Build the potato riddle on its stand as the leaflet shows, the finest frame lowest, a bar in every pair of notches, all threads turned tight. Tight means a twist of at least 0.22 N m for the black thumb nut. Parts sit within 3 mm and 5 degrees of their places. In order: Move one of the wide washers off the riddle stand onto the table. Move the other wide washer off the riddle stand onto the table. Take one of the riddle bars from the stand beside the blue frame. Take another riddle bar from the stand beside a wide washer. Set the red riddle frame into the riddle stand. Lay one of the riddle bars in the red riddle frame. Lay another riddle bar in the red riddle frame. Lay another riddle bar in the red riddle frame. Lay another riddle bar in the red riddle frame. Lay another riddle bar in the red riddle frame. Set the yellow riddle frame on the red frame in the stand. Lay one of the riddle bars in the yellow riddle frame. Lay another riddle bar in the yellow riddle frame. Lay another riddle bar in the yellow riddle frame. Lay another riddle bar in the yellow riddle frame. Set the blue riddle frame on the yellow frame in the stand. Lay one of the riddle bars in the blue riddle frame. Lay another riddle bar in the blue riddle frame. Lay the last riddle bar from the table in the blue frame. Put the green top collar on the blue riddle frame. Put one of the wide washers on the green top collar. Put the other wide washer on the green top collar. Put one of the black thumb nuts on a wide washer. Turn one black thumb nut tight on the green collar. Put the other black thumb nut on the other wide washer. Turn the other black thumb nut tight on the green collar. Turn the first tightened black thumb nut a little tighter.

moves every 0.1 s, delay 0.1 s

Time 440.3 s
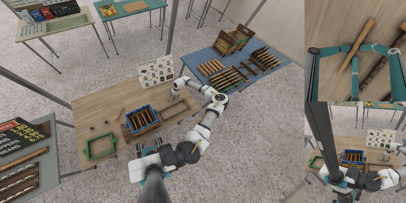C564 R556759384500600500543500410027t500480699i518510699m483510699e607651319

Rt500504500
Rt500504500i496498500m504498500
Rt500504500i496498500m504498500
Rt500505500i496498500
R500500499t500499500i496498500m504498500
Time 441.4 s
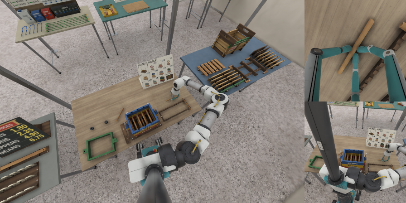C564 R557759384500600500543500410012t500483700i508506700m492506700e607651319

Ri495496499m505496499
Rt500504499i496497498m504497498
Rt500506498i496497497m505497497
R499499499
R499489498500499500500
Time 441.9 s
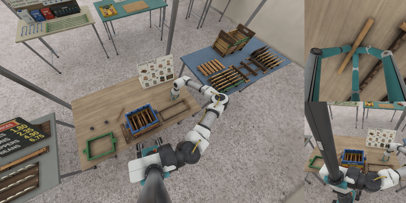C564 R557759384500600500543500410007t500483700i505504699m495504699e607651319

R498476497500498500500
R490461495500495500500
R480452491500492500500
R471446488500488500500e498480500
R467444485500485500500e496477501
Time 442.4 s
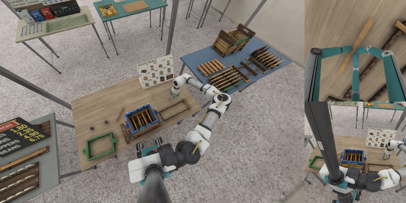C564 R552746382500600501549501413007t500484700i506505699m495505699e608645317

R466443484500483499500
R466444484499482499500
R466444484499480499500
R464445483499479500500
R463447480500478500500
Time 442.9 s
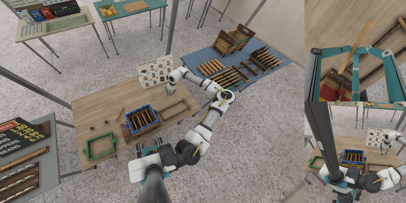C564 R538722376500600500571500429007t500484700i506505699m495505699e605635319

R461450477500477500500
R459454473500476500500e483480507
R458459469499475500500e482480507
R456465464499475500500e481481507
R454473460499475500500
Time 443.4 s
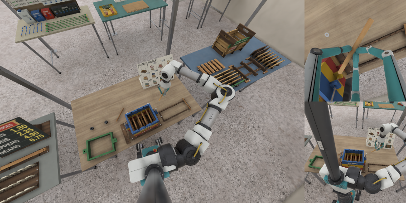C564 R520702365500600501591500459007t500484700i506505699m495505699e597626322

R453482456500476500500
R454489454500476500500
R455495452500476500500
R455498451499476500500e472492512
R455499450499477500500e468491512
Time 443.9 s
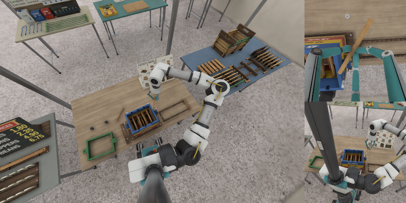C564 R501695346500600501600500495007t500484700i506505699m495505699e585621327

R455499449499478500500e465491512
R455499449500480501500e462492511
R456500449499481501500e459492510
R457500449499482501500
R458500450499484500500
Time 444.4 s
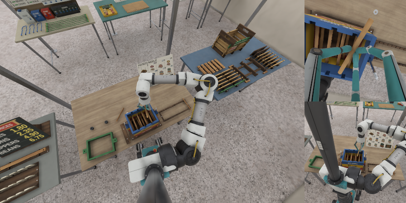C564 R481696324500600501596500527007t500484700i506504699m495505699e567616332

R461501454500487500500
R466504460500490500500
R478511473500493501500
R489516486
R497514495
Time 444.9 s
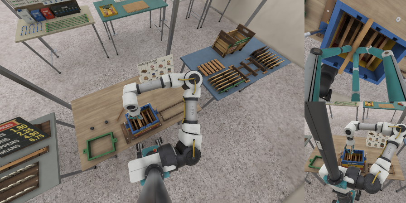C564 R468698308501600501590499543007t500484700i506504699m495505699e551615335

hold
hold
hold
R496499497499499500500
R493499495e494498499
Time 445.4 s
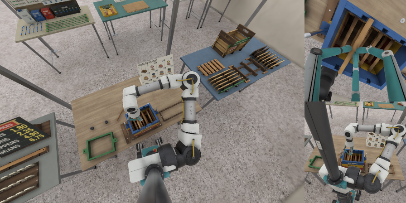C564 R467701307500600500590500544007t500484700i506505699m495505699e550616335

R492501494499500499500
R492502495
R495503496
R497504498
R499504499
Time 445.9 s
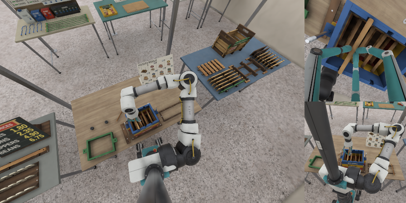C564 R465702305501600499590500544007t500484700i506504699m495505699e547616335

R499505499
R499506499
R499507499
hold
hold
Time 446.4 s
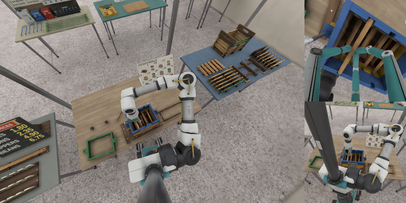C564 R465705305501600499590500544007t500484700i506505699m495505699e546617336

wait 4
R499500499
hold
hold
hold
Rm503496499
Rt500503499i500499499m499499499
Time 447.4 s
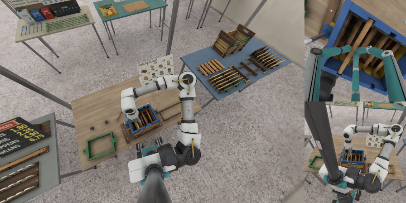C564 R465706305501600499590500544007t500484700i506504699m495505699e546617336

Rt500499500i507503500m492503500
Rt500496500i512505500m488505500
Rt500496500i512505501m488505501
Ri506503501
Rm498501500
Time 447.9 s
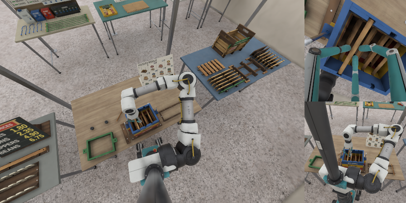C564 R465706305501600499590500544027t500480700i517510699m483510700e546617336

hold
R500498498
R500488499
R503478503
R513478518
R525485534
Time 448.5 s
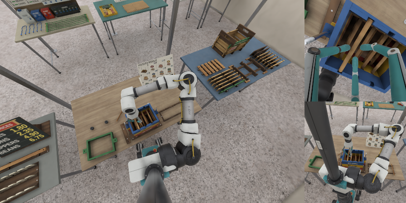C564 R465701306500600499590500544029t500479700i518510700m482510699e549616335

R536493546501500499500
R540497551e551510496
R543498551501500498500e548511494
R544499549e548509491
R547499545501500498500e548510489
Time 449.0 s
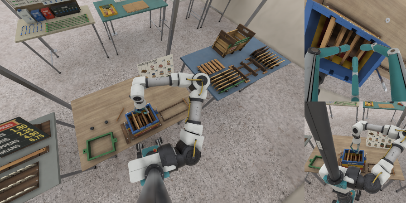C564 R481698327501600500590499544029t500479700i518510700m482510699e571620333

R551499542
R555499537502500498500
R558499532
R560499527502500497500
R562499523e547512475
